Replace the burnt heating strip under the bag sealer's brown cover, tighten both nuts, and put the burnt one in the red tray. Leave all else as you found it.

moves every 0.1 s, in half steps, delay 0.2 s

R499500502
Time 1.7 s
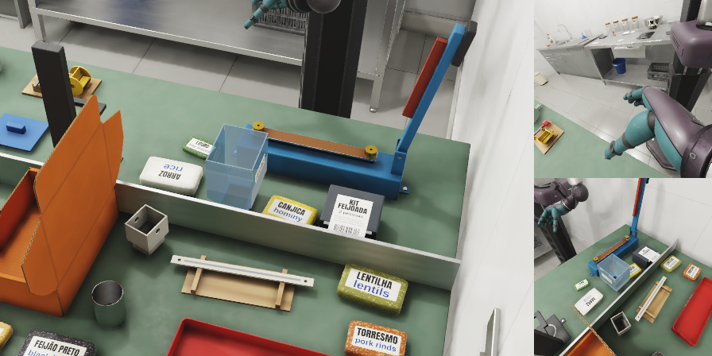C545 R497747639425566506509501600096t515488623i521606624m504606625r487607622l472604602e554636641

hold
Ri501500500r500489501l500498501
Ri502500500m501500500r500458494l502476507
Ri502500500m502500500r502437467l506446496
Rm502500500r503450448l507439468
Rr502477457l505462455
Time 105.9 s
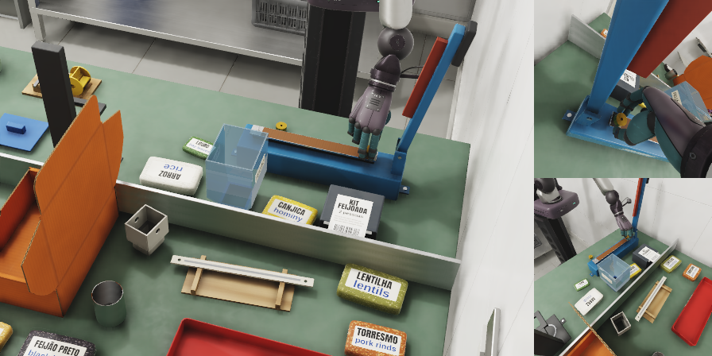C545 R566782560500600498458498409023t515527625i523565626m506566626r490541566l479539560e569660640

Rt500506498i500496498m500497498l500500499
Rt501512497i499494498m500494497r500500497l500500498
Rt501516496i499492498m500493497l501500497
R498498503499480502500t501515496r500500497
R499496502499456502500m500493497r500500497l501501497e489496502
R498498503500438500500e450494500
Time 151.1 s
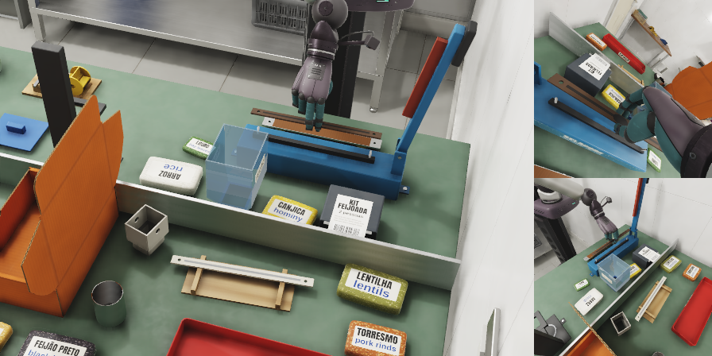C545 R534765565497599489474489404015t515531624i524561625m507561625r489543556l478542551e495676663

R491452381471500507500e511530447
R490476392477500506500e509540443
R491490412482500505500
R494496445488500504500
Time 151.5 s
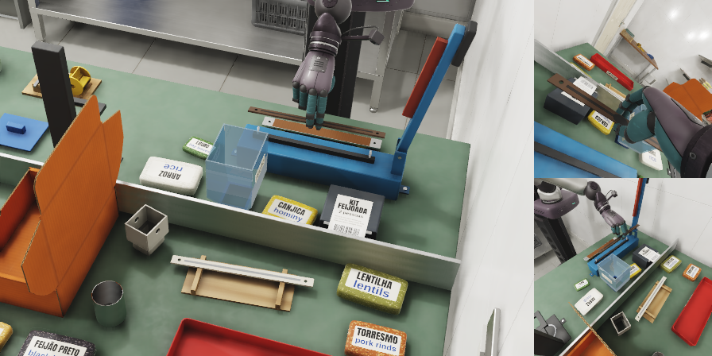C545 R532755548493597475475474407015t515531624i524561625m507561625r489543556l478542551e497678657

R497498472
R499498490
hold
hold
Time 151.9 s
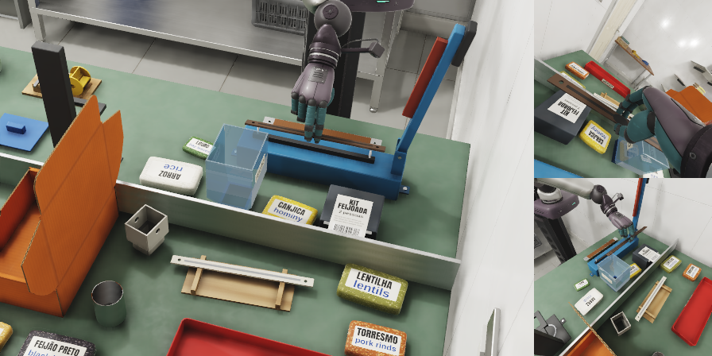C545 R531755541492595471475469408015t515531624i524561625m507561625r489543556l478542551e498681653

hold
hold
B506498500
B517495500
B531491500
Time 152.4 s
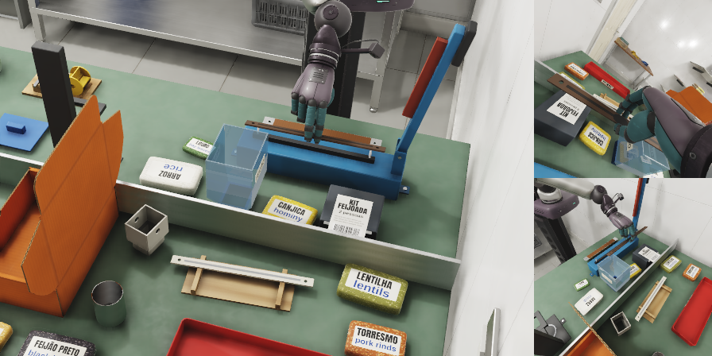C545 R531755540492595470475469408015t515531624i524561625m507561625r489543556l478542551e498681653

B543488501
B553485501
B560484501
B563483501
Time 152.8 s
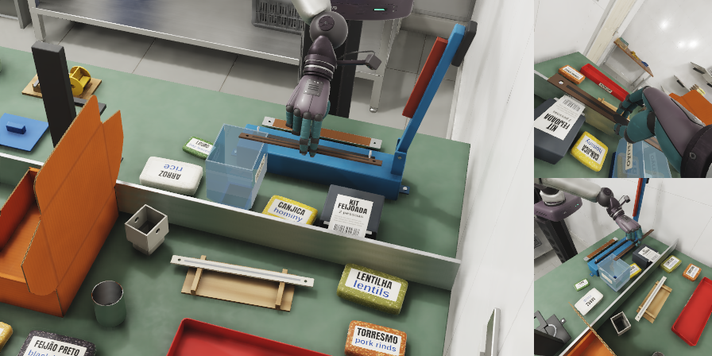C545 R527755524492595470475469408015t515531624i524561625m507561625r489543556l478542551e494682637

B564482501
B562482501
B557484500
B549486500
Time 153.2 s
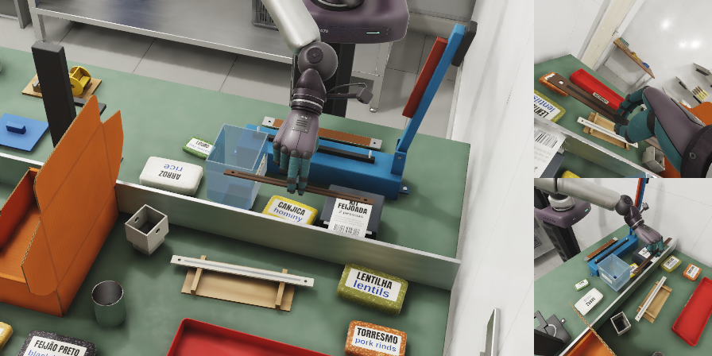C545 R520755498492595470476469408015t515531624i524561625m507561625r489543556l478542551e487681610

B540489500
B529492501
B516496500
hold
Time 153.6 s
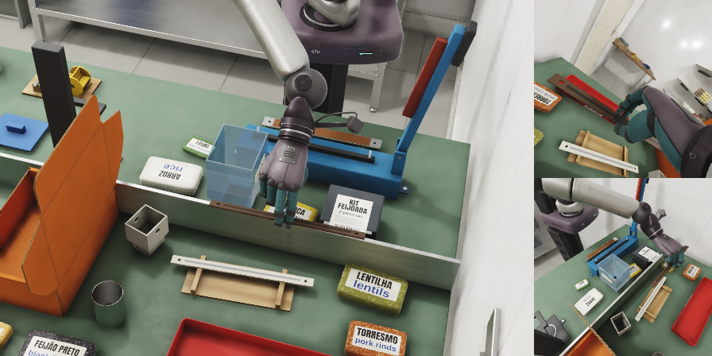C545 R516755480492595470476469408015t515531624i524561625m507561625r489543556l478542551e482681593

hold
hold
hold
hold
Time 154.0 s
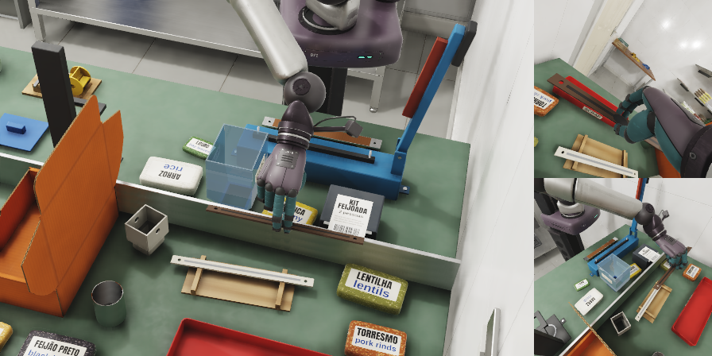C545 R516754480492595470476469408015t515531624i524561625m507561625r489543556l478542551e482681592

hold
hold
hold
R498508482
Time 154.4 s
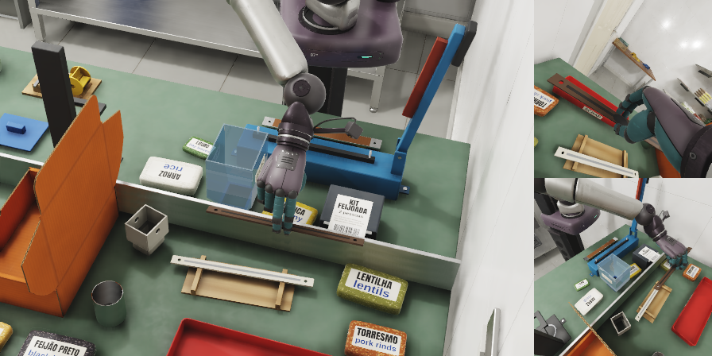C545 R515755479492595470476469408015t515531624i524561625m507561625r489543556l478542551e482681592

R494518459
R490534426
R487544402e525564427
R483552385e534578417
R483556375499498502500e542588413
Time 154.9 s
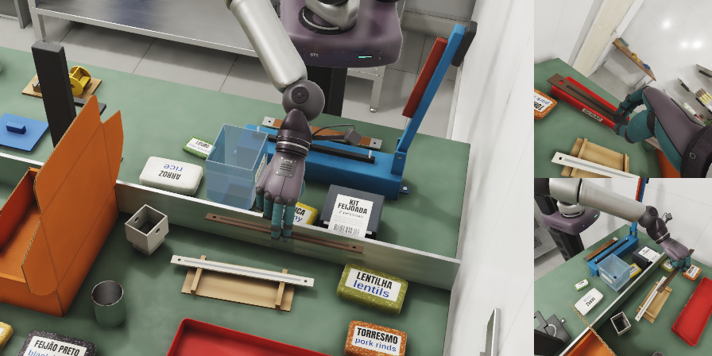C545 R514758473492595470475469408015t515531624i524561625m507561625r489543556l478542551e484686585

R482560372e553596410
R481560371e564602408
R482570377499500502500e574608415
R482580387e581620419
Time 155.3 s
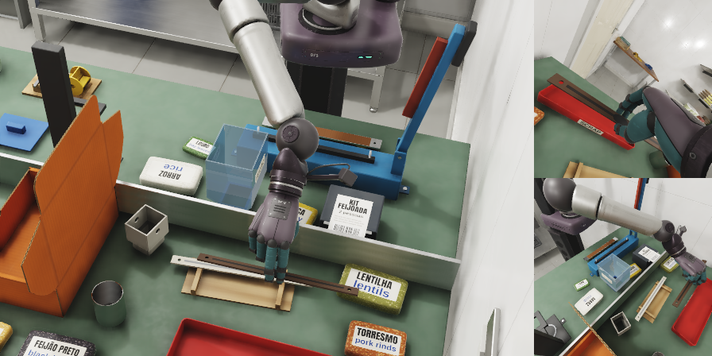C545 R512766454492595471476470408015t515531624i524561625m507561625r489543556l478542551e491700572

R486596409498500503500
R490606436
R493600464
R495582482499500502500
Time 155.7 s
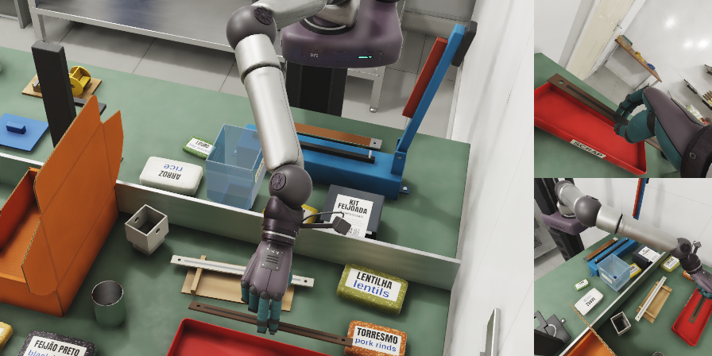C545 R509779437492595471477470408015t515531624i524561625m507561625r489543556l478542551e502717562

R499554494
hold
R501510503
hold
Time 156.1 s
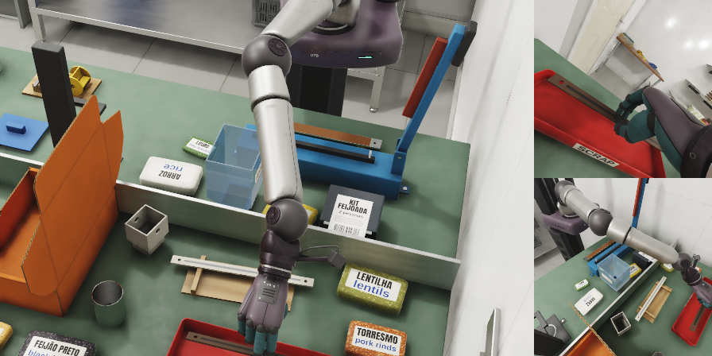C545 R509791433491595471477469408015t515531624i524561625m507561625r489543556l478542551e507725559

hold
hold
R502512504
R504526505500502500500
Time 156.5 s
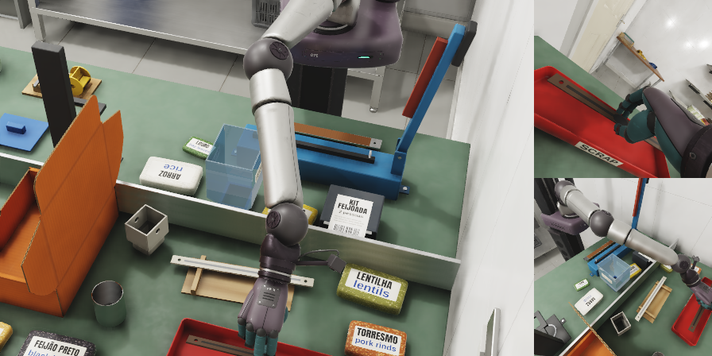C545 R509792433491595470477469408015t515531624i524561625m507561625r489543556l478542551e507725559

R504540505
R504544505
R502542504
R502538504
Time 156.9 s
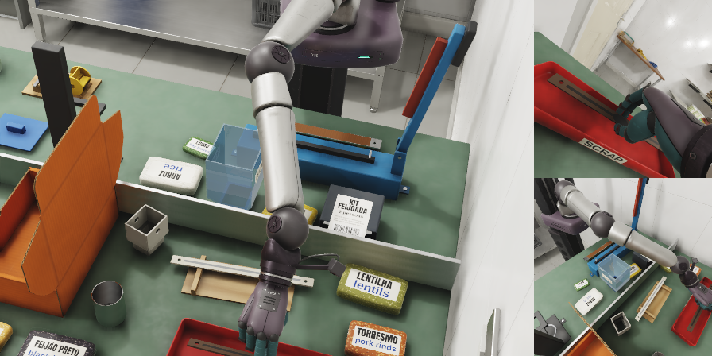C545 R509797433491595471476469408015t515531624i524561625m507561625r489543556l478542551e508728559

R501526503499500502500
hold
hold
hold
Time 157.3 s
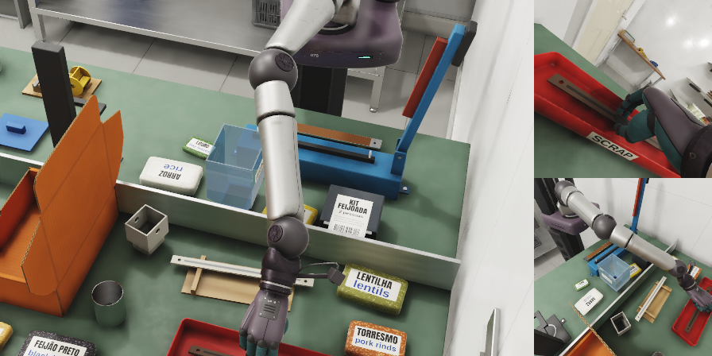C545 R509802433490595470476469408015t515531624i524561625m507561625r489543556l478542551e510731558

hold
Rt500507498i499497499m500496499
Rt500499500i500499500m500499500
Rt500498500i500502500m500502500
Rt500496500i500504500m500504499
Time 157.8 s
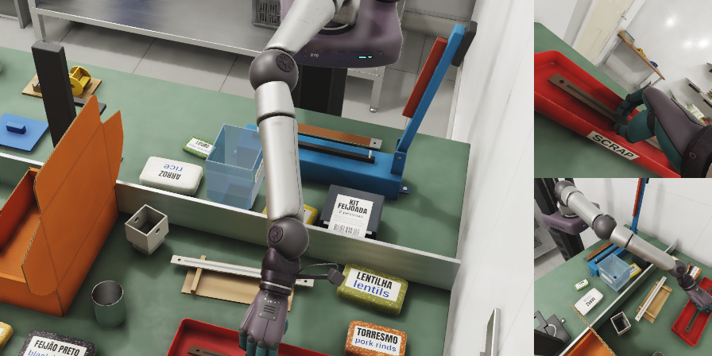C545 R509802433490595470476469408016t515531624i524562625m507562626r489543556l478542551e510731558

Rt500493500i500506500m500507499r500499502l500499501
Rt500492500i500506500r501497503l501498505
Rt500492501i500503500r500499505l500499503
Rt500492501m499500500r500499503l501499505
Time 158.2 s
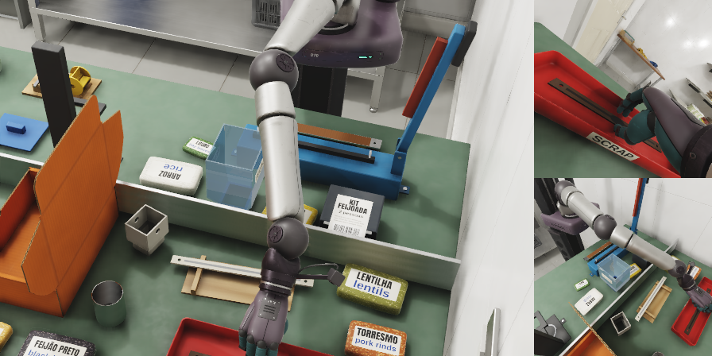C545 R509802433490595470476469408025t515529623i524568625m507569625r490542558l478541553e510731558

R502490504r500501504l501499504
R502470504t500493501r500501504
R499444509503500499500t500493501l501499502
R495418518507500497500t500499500r500500502
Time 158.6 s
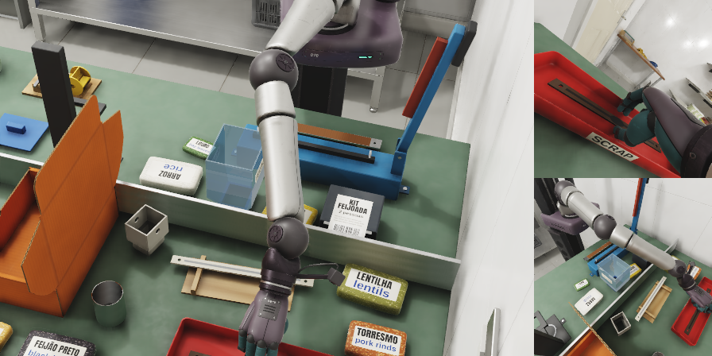C545 R509801433490595470476469408031t515523624i524569625m506569625r490542563l479539558e509730558

R489418545512498496500t500503500l500500501
R482442580515496496500t500504500r500499501
R473468612518496495500e400422563
R468488630519496493500t500502500r500499501e397428575
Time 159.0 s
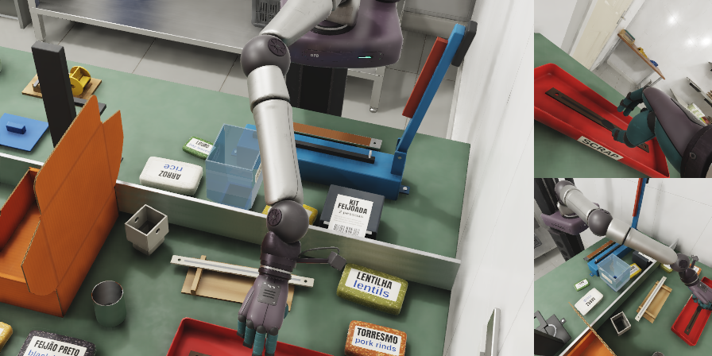C545 R508790438492596475477473407031t515523624i524569625m506569625r490541565l479539559e502720561

R467494639519496493500e400438580
R467498642521496495500
R467498642521496495500
R467500642522496493500
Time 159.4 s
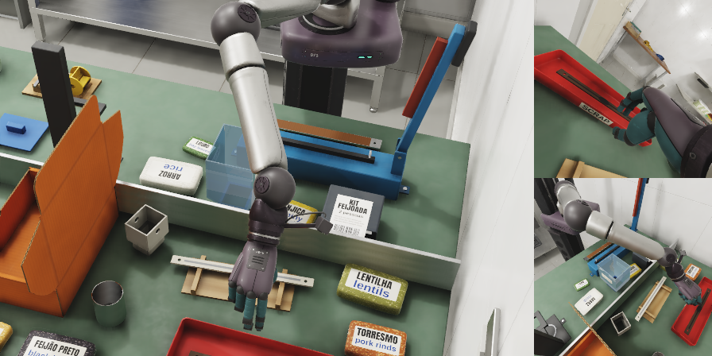C545 R503789458495598483478482404029t515525625i524569625m506569625r490540566l479539560e487709573

R468502640522496493500e437454583
R470506634521496495500e444458583
R475514613518496495500e455476566
R484528578512498496500
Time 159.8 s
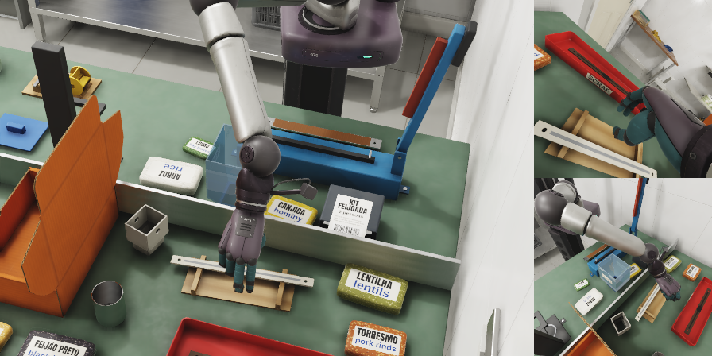C545 R499789479498600494479493402029t515525625i524569625m506569625r490540566l479539560e477701586

R492532545509498497500
R498526521
hold
hold
